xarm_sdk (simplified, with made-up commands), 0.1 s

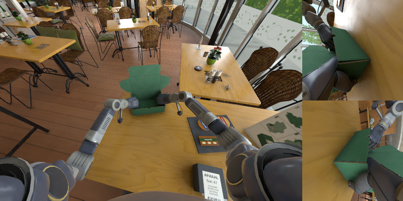R 594 -109 23, 61 2 -79, -6 100 -2, 10, tips 13 33 123, 21 61 124, 4 55 125, -12 59 121, -27 59 109. L 573 114 22, 60 15 -78, -14 99 9, 3, tips 15 -37 123, 18 -55 123, 5 -55 125, -12 -55 120, -28 -53 109. Base. Head -3 52. Camera 100 -3 659, 62 -3 -78, -5 -100 0
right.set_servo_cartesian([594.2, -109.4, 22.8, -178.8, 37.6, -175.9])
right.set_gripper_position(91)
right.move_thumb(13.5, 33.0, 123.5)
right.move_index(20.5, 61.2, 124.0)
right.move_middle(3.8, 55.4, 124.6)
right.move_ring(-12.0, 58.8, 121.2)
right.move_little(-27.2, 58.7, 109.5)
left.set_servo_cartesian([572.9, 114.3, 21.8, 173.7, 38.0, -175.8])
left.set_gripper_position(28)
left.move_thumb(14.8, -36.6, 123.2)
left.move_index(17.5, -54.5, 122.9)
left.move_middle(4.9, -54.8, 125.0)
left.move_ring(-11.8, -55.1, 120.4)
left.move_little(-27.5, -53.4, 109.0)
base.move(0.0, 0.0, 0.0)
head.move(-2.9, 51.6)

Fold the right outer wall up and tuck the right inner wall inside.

right.set_servo_cartesian([595.1, -109.9, 4.3, -179.7, 39.9, -174.9])
right.set_gripper_position(0)
right.move_thumb(14.7, 36.0, 122.8)
right.move_index(20.5, 59.7, 124.3)
right.move_middle(3.8, 53.8, 124.5)
right.move_ring(-12.0, 58.8, 121.3)
right.move_little(-27.2, 57.1, 109.4)
left.set_servo_cartesian([574.2, 113.4, 7.5, 174.3, 39.8, -176.6])
left.set_gripper_position(0)
left.move_thumb(16.8, -56.6, 115.2)
left.move_index(18.5, -46.5, 119.9)
left.move_middle(4.9, -48.8, 122.0)
left.move_ring(-11.8, -54.1, 120.4)
left.move_little(-26.9, -52.1, 108.5)
head.move(-2.8, 51.5)
